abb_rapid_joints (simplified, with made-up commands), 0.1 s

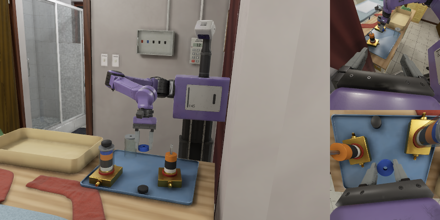R joints 112 59 68 105 -65 -86 -114, 553 -273 128, 26 2 -96, 7 -100 0, 45. L joints 163 82 43 133 -24 -56 158, 392 130 338, 26 -83 -49, -97 -24 -9, 94. Torso joints 785. Base. Camera 1495 -147 521, -97 -5 -24, -6 100 5
T_ROB_R: MoveAbsJ [112.3,59.4,67.6,104.6,-64.7,-86.2,-114.4], v10, fine, tool0;
T_ROB_R: g_MoveTo 44.7;
T_ROB_L: MoveAbsJ [163.1,82.3,42.9,132.7,-23.8,-56.5,157.7], v10, fine, tool0;
T_ROB_L: g_MoveTo 94.0;
Set_torso [784.8];
Set_base [0.0,0.0,0.0];

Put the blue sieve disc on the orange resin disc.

T_ROB_R: MoveAbsJ [114.8,50.1,69.3,98.7,-58.9,-88.6,-113.1], v400, fine, tool0;
T_ROB_R: g_MoveTo 41.9;
T_ROB_L: MoveAbsJ [163.1,82.3,42.8,132.6,-23.8,-56.5,157.6], v10, fine, tool0;
